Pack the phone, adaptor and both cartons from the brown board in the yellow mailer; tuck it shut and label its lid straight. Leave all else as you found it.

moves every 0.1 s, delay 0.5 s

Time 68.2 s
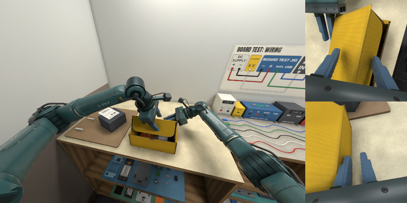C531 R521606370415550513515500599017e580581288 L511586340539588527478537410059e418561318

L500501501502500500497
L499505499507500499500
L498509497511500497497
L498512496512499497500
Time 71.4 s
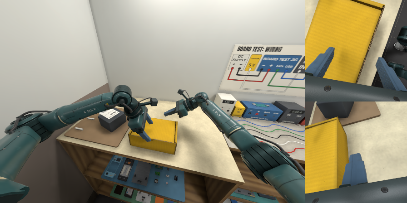C531 R523594373422559520528505596000e585574290 L496593336546588511496515401081e399564306

R500497467493513490500 L457494522495482485500
R500496467494513490500 L456495523496482485500
R501496467494513490500 L455495523496482485500
R501496466493513490500 L456495523495481485500
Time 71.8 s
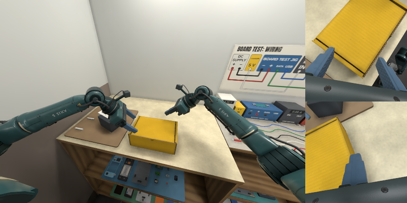C531 R523589363437572528547507588000e594574285 L478591346561577520526505403081e383560289

R501496466493513490500 L455495523495481485500
R501495466493513490500 L455495523495482485500
R500495466493513490500 L455494522496482485500
R500496468494512491500 L456496522496482485500
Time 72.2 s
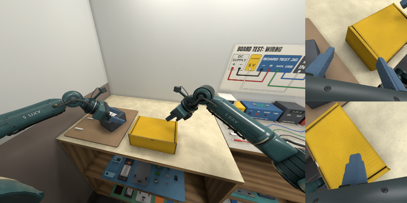C531 R523588348454582532564506576000e599571284 L459588356570564532550489414081e376554276

R500498479496508494500 L461501520496484487500
L470508518497488490500
L482517515498493494500
L492523511
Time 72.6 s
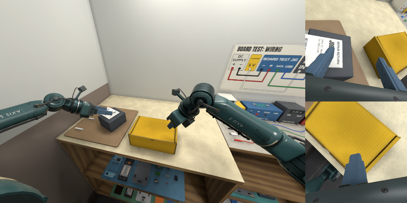C531 R523586334472591531579503561000e598567286 L440586366572551547567469432081e373548270

L498517505
hold
hold
hold
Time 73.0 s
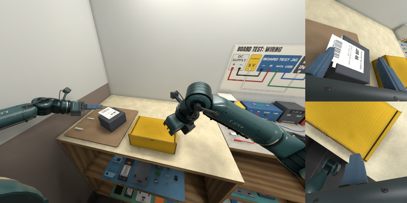C531 R523585326482594530585499553000e597565287 L425588375568542560573454449081e373549270

hold
hold
hold
L500499500
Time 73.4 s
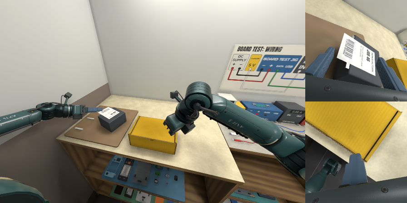C531 R523585326482594529584500554000e597565287 L424593377568541560573453450081e374552272

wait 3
L506509502
L511517504
L512518506
L509512507
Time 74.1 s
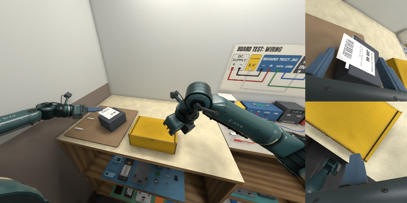C531 R523585326482594529584500554000e597565287 L424593376568542560573453450081e374551271

L508508506
L508506506
L508505507e504503509
L507504507e504502508
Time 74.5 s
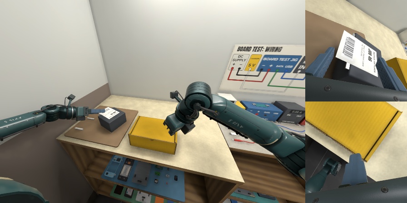C531 R523585326482594529584500554000e597565287 L428598378568542560573453450081e375555274

R500500500 L504497504e501499502
L502492500e499498498
L500487500
L500487500
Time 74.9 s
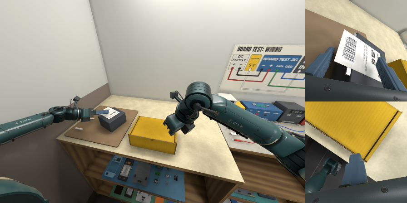C531 R523585326482594529584500554000e597565287 L432601381568542560573453450081e377558277

L499487500
L499488500
L499492501
hold
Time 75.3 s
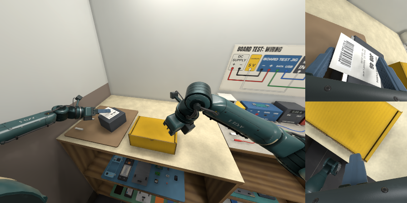C531 R523585326482594529584500554000e597565287 L433599382568542560573453450081e377558278

hold
hold
L501500499500500500460
L501500499500500500460
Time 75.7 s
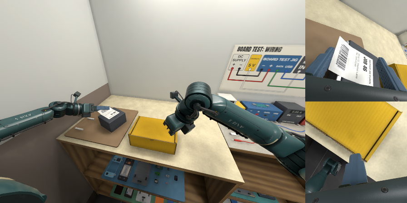C531 R523585327482594529584500554000e597565287 L432594382568542560573453450081e376556277

L501500500500500500460
L502502499500500500460
L504503498499500499460
L505504497498501499460
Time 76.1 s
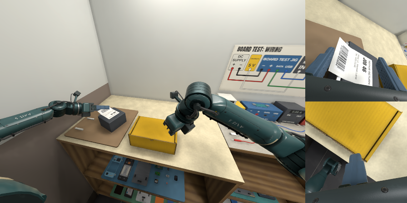C531 R523585326482594529584500554000e597565287 L432594382568542560573453450081e377556277

L505505497498501499460
L504507498499501499464
hold
L502506499499500500500
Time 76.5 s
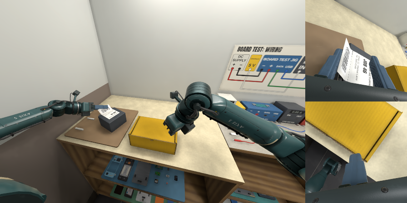C531 R523585327482594529584500554000e597565288 L431593383567541562574454450045e376556277

hold
hold
L503503499
L500503501
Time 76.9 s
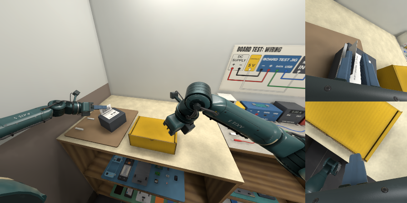C530 R523585327482594529584500554000e597565288 L432593382568541561573454449010e376556277

L497503502
L496504502
L494505504
L493506505
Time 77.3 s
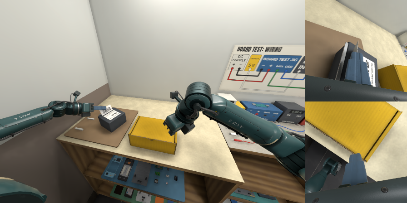C531 R523585327482594529584500554000e597565287 L432594382568541561573454450000e376556277

L492506505
hold
hold
hold
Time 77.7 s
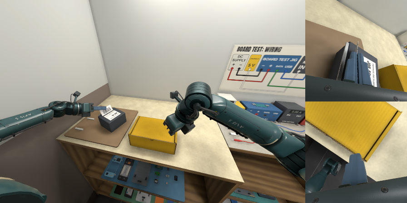C530 R523585327482594529584500554000e597565288 L432594383569541560572452450000e377557278

L498501501
L502495498
L502487499
L500478499
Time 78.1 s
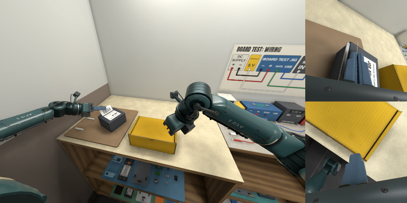C530 R523585327482594529584500554000e596565288 L431594383570540559571451449001e377557278

L500473499
L501469499
L503464498
L504463497
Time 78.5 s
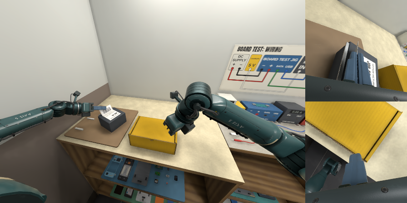C531 R523585326482594529584500554000e597565287 L432592382568541560573453450000e377556277

L503476498
hold
hold
hold
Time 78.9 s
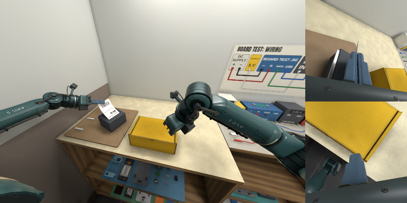C531 R523585326482594529584500554000e597565287 L433579382568541561573453450000e376552276

hold
L521501491498510499500
L543502483495519498500
L552502479495523498500
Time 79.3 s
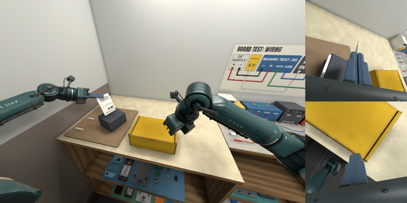C531 R523585326482594529584500554000e597565287 L433573381568542561573454450000e375551275

L551501479495523498500
L551500478495523498500e516512526
L550501478495523498500e519509529
L550501478495523498500
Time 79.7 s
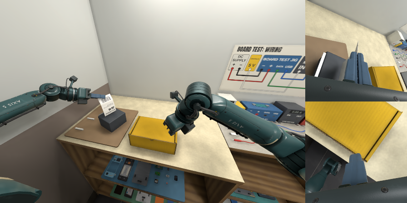C531 R523585326482594529584500554000e597565287 L442573378576542549565451442000e377553279

L549501478495523498500
L548501478495523498500
L548501478495523498500
L548500478495523498500
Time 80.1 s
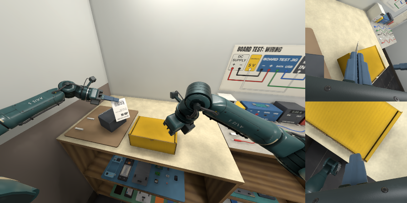C531 R523585326482594529584500554000e597565287 L464573368589543518541444428000e384558290

L547500478495523498500
L546500478495523498500
L543501480495521498500
L527500488497513499500
